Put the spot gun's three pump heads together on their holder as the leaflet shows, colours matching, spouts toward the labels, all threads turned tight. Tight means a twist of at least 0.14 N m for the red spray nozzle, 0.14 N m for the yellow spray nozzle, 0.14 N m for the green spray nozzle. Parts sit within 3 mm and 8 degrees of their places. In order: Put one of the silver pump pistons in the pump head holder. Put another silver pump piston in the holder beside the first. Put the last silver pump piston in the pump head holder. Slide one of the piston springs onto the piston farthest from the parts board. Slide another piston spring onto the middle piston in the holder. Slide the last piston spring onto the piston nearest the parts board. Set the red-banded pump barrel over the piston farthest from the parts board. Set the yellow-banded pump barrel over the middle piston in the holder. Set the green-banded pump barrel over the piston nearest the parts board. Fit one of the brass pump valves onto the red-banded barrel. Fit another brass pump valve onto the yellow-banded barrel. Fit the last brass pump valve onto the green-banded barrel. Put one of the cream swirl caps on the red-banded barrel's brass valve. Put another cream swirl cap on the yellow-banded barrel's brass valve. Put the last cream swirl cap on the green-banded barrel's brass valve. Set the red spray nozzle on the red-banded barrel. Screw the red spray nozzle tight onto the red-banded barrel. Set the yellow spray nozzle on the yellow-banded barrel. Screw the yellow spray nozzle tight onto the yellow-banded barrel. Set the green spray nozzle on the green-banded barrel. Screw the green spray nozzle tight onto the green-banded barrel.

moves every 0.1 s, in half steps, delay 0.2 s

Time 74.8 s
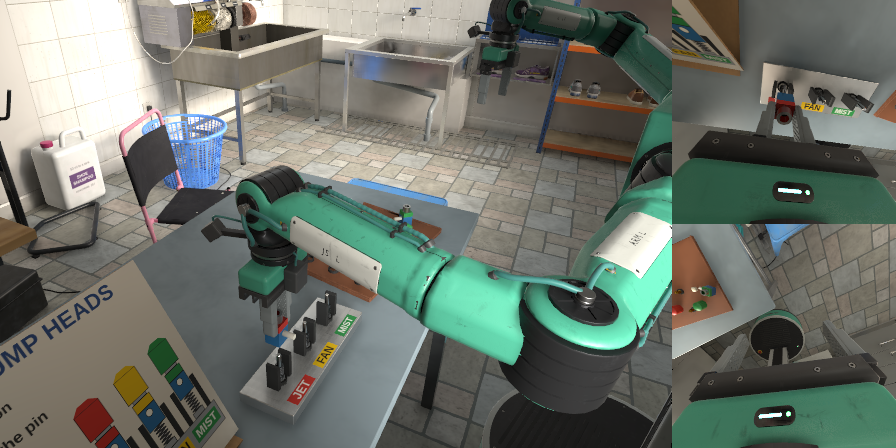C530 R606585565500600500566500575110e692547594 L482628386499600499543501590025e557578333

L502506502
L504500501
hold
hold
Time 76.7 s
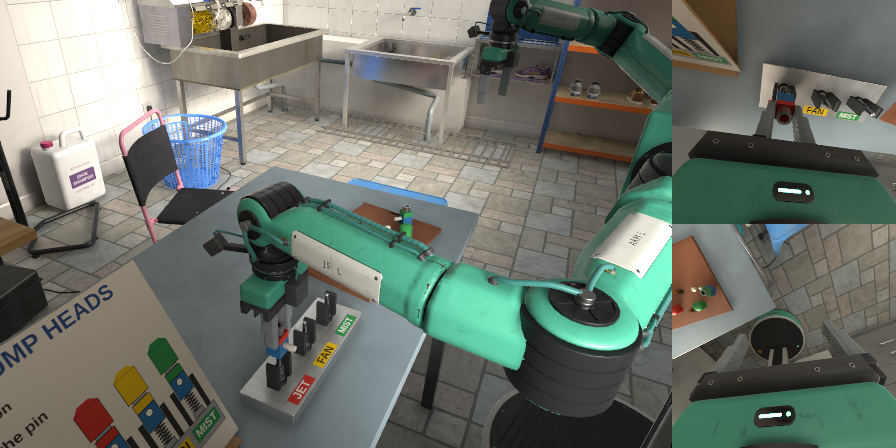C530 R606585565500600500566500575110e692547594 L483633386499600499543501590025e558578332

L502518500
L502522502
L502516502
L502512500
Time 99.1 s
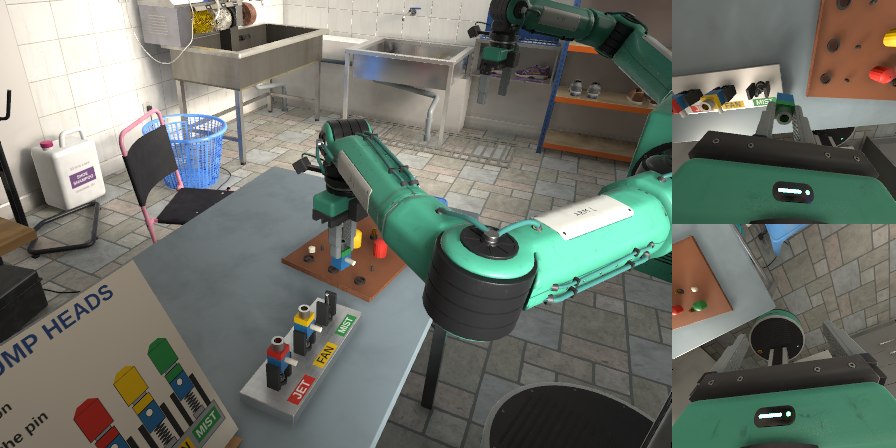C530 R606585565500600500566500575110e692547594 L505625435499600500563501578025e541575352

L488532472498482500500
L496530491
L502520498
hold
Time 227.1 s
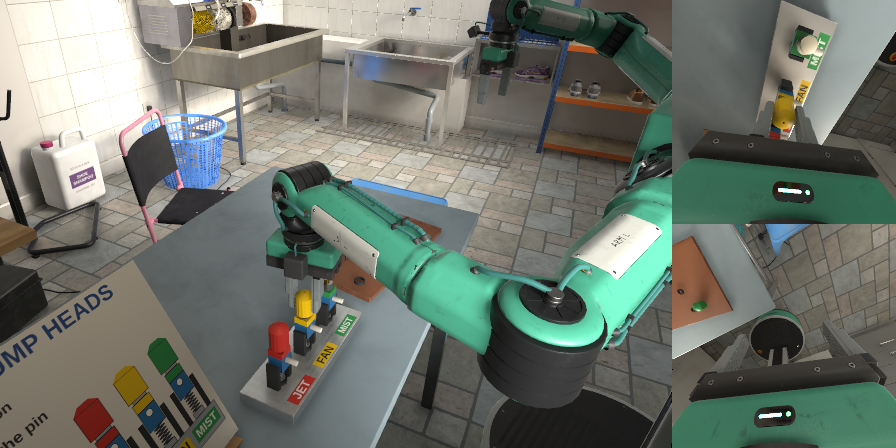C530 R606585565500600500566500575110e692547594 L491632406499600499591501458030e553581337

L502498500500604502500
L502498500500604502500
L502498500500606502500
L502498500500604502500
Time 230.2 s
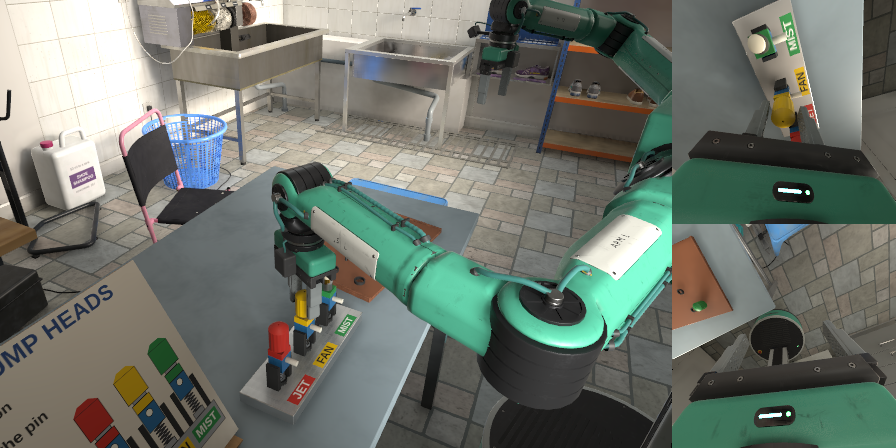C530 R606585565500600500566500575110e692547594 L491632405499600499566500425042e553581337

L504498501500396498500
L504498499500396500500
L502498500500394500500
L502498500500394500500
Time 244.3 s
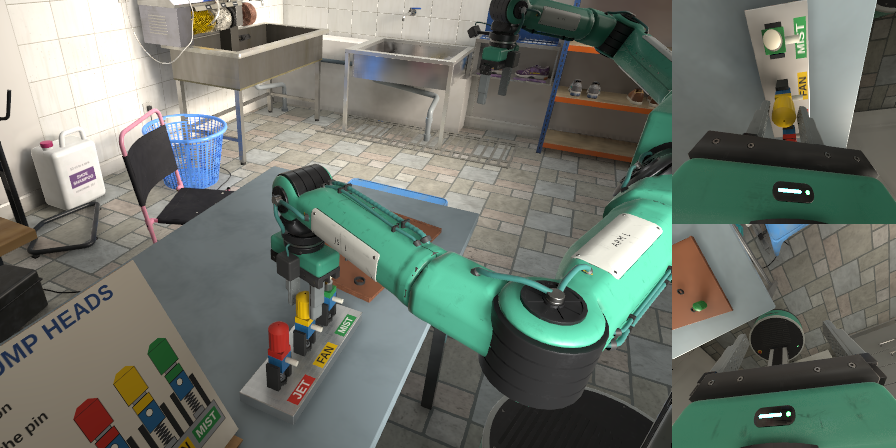C530 R606585565500600500566500575110e692547594 L491633405499600499573500431041e553581336

L502480502
L502460502
L505442503
L508434511500498500500
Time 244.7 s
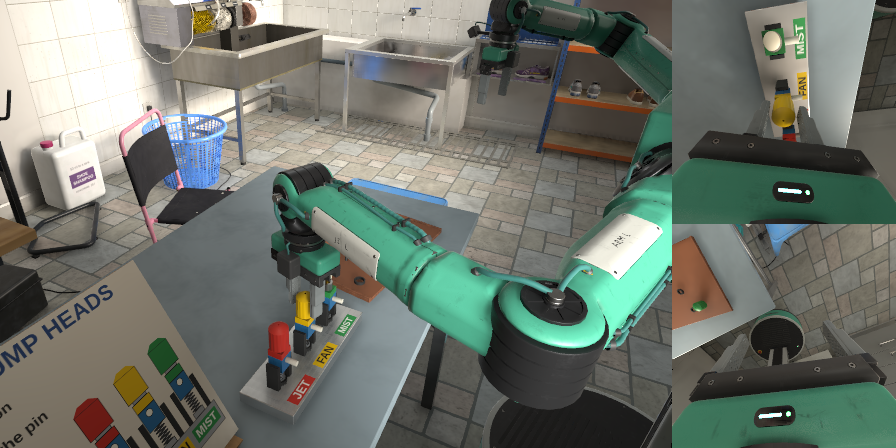C530 R606585565500600500566500575110e692547594 L491631406499600499573500431041e553581337

L525454540500488498500
L544482573500478498500
L551502589498476500500
L553510589498474500503
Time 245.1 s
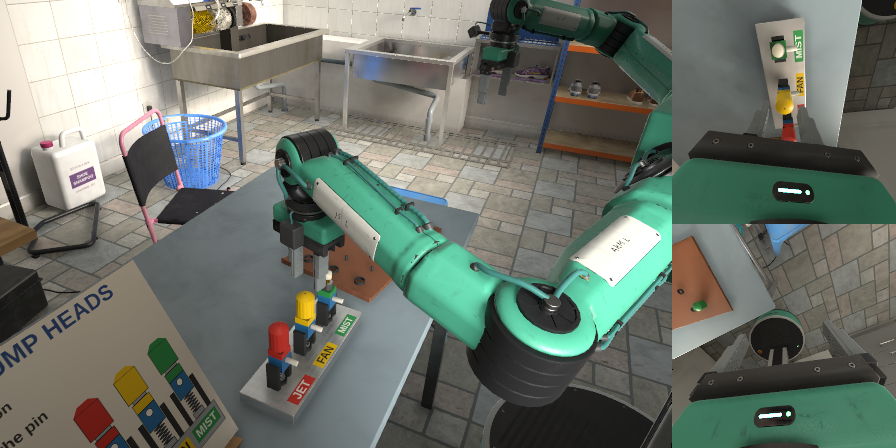C530 R606585565500600500566500575110e692547594 L494619410499600499576500434041e551584340

L555512589500474498500e467542556
L553512589500474500500e467530558
L553512589500474500500e466518562
L554514591500474500500e466506562
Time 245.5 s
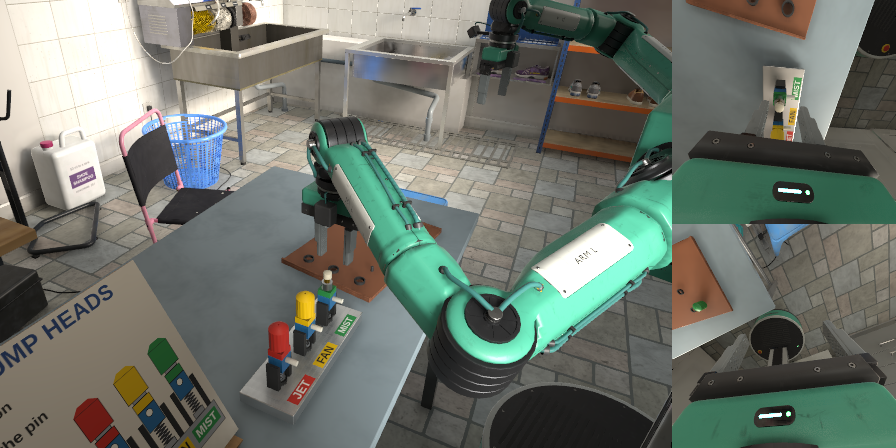C530 R606585565500600500566499575110e692547594 L505622430499600499587500451044e544595351

L551514589500474500500e467502566
L553512589500474500500e468502570
L553514589502474500500e470502574
L553514589502474500500e473506579
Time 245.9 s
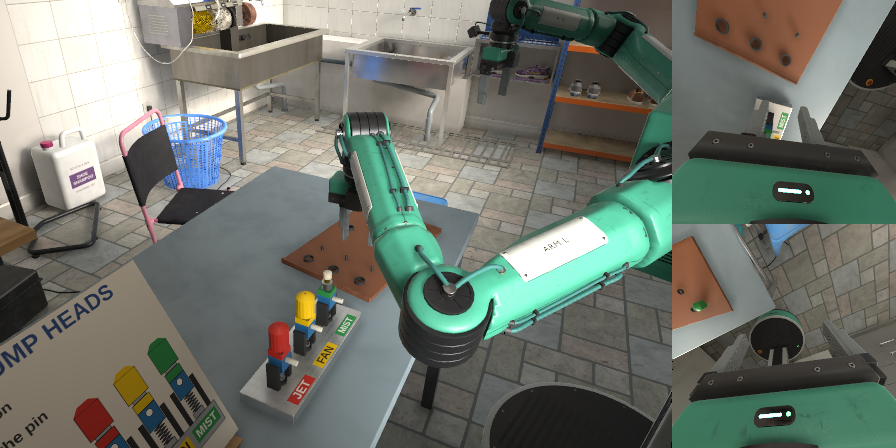C530 R606585565500600500566499575110e692547594 L515625450498600499595501469044e536597364

L553514589500474500500e474500583
L553514589500474500500e477498586
L553512587500474500500e481496588
L553512587500474500500e486500591
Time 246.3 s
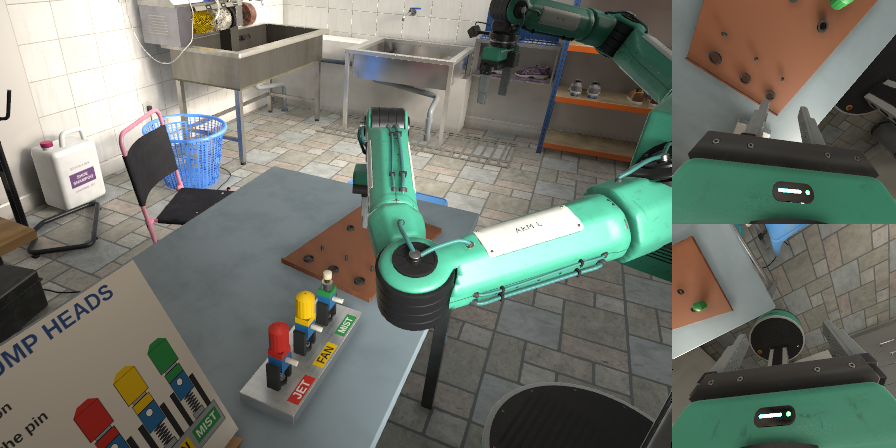C530 R606585565500600500566499575110e692547594 L527629470498600499599501489044e530597381

L553514589502474500500e493512595
L551516588502474500500e499518594
L547518580500476500500
L541522569500478500500
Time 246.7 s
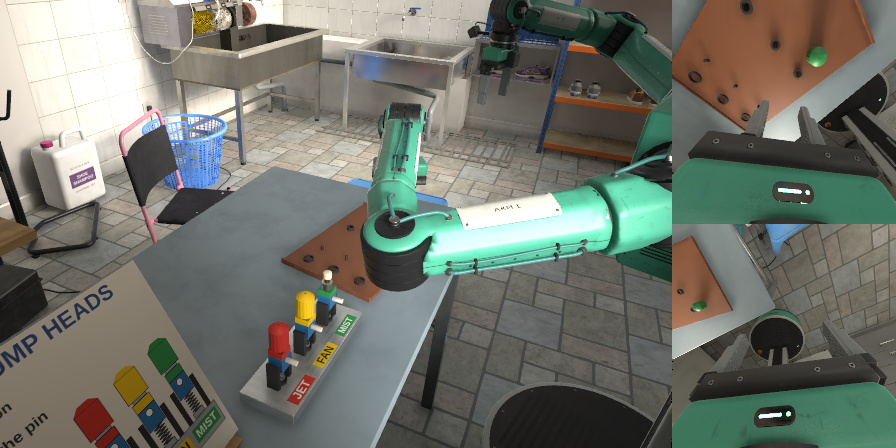C530 R606585565500600500566500575110e692547594 L538632490498600499600502510044e527597402

L528532545502486500500
L515538521
L505532505
L502520500500500500500
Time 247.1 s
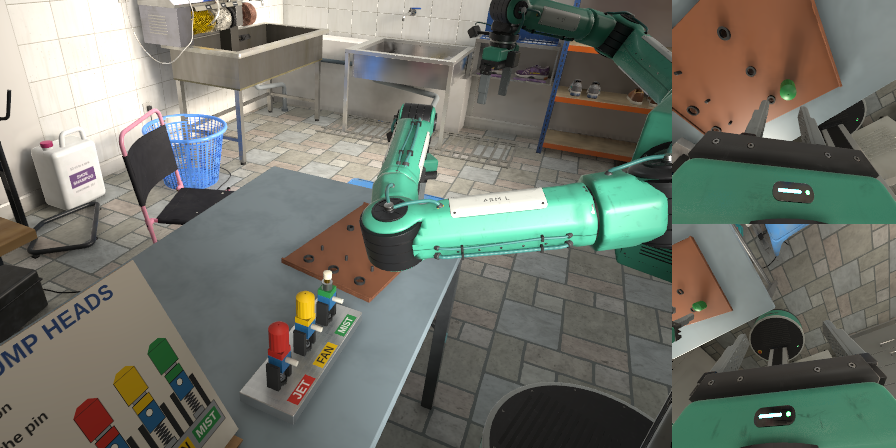C530 R606585566500600500566500575110e692547594 L546638506499600499597501525044e529602417

L502508498
hold
hold
hold
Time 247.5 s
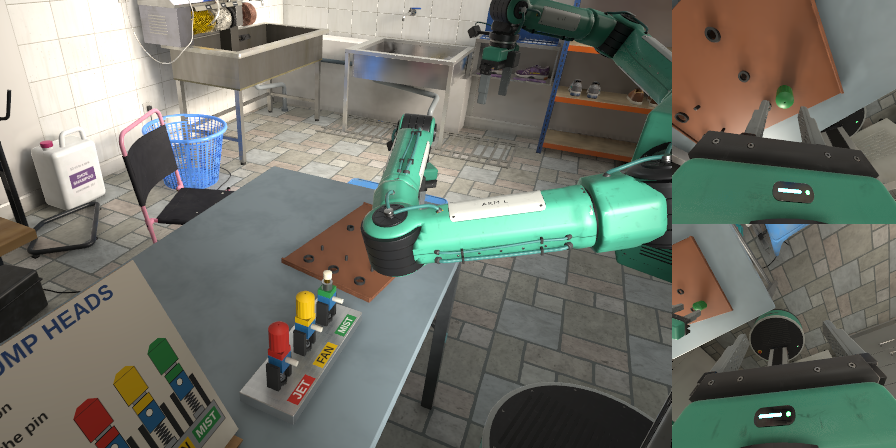C530 R606585565500600500566500575110e692547594 L547644506499600499597501525044e529604418

hold
hold
L500500498
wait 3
L504514497
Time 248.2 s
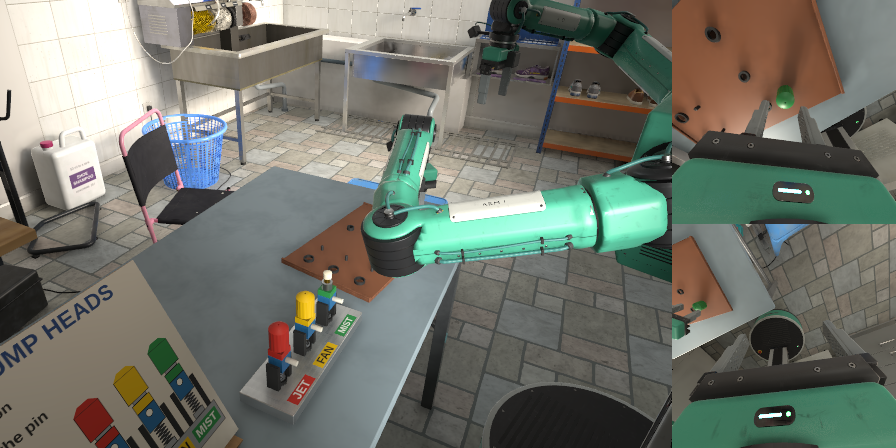C530 R606585565500600500566500575110e692547594 L546644506499600499597501525044e529604418

L504530497500500502500
L502542498
L502544500
L502536500
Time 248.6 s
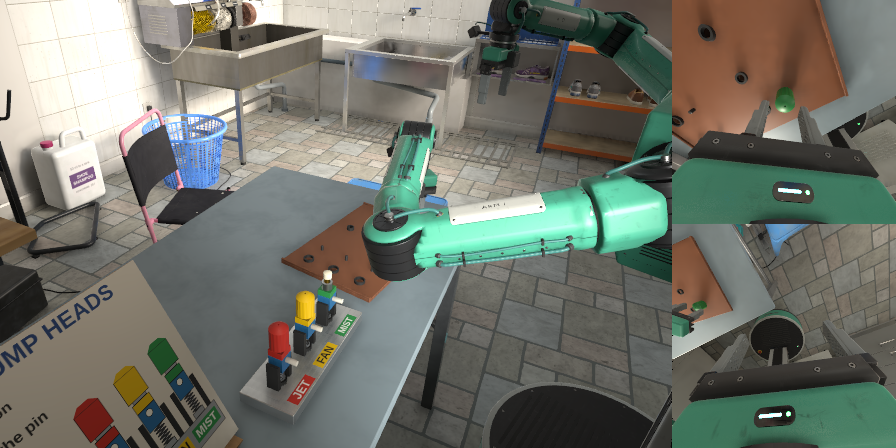C530 R606585565500600500566500575110e692547594 L547648506498600499597502525044e530606417

L502520500
L502508498
L502502498502500500500
L502500500
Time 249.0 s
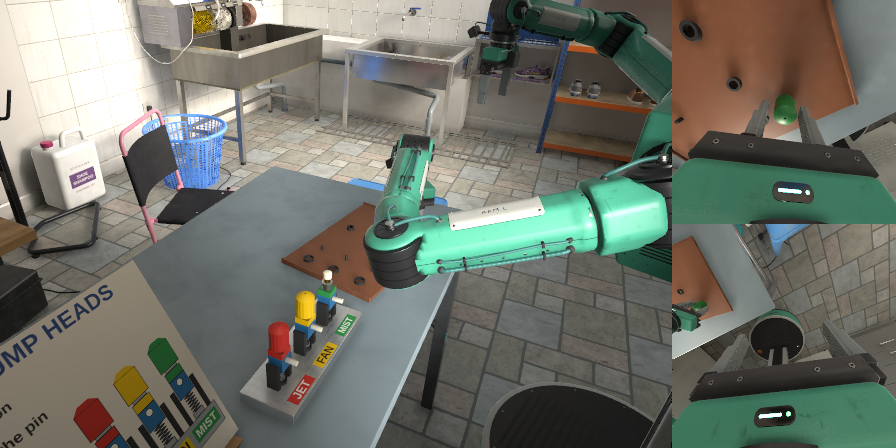C530 R606585565500600500566500575110e692547594 L547655506498600499597502525044e531609417

hold
L502498500500500500482
hold
hold
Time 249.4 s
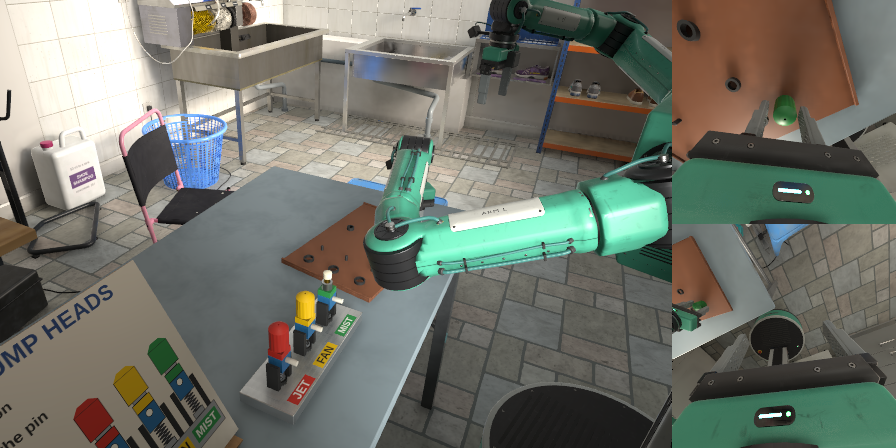C530 R606585565500600500566500575110e692547594 L547656506498600500597502525044e531610416

hold
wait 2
L500482498
L498466492
L486454470500492500500
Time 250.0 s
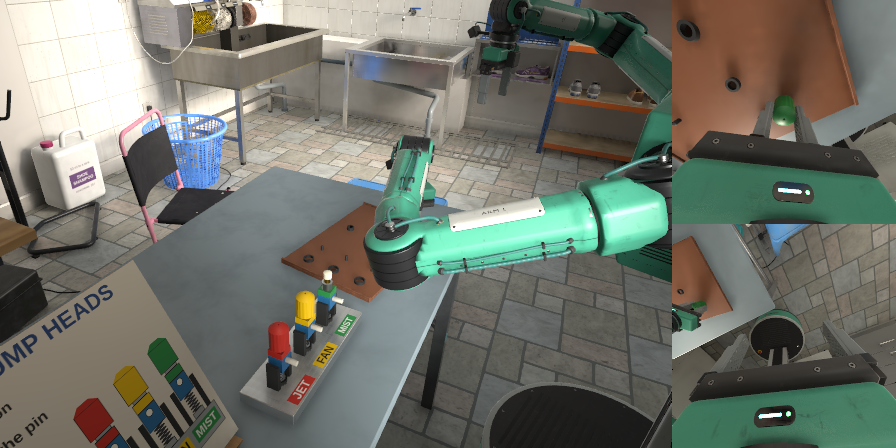C530 R606585565500600500566500575110e692547594 L547655506498600500597502525030e531610416

L470448445500482500500
L458450427500478500500
L454460418500476500500e494470422
L454464416500474500500
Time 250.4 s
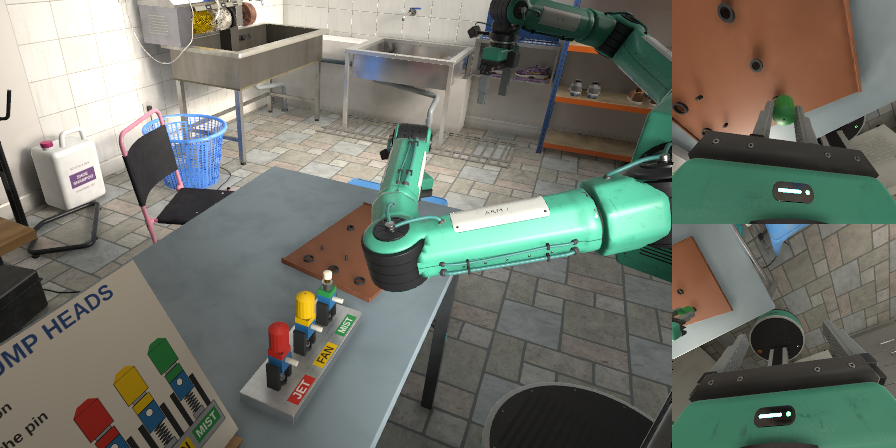C530 R606585565500600500566500575110e692547594 L542645498498600500594502534030e529606410

L454464416500474500500
L454466418498476498500
L454466418498476498500
L454464418500474500500
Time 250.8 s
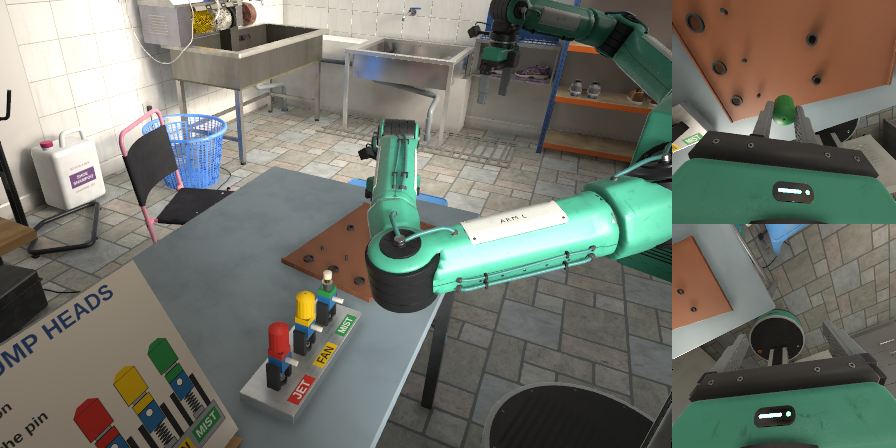C530 R606585565500600500566500575110e692547594 L532637479498600500586501551030e529600391

L452464418500474500500
L454464418498474500500
L454464418498474500500
L454462418500474500500
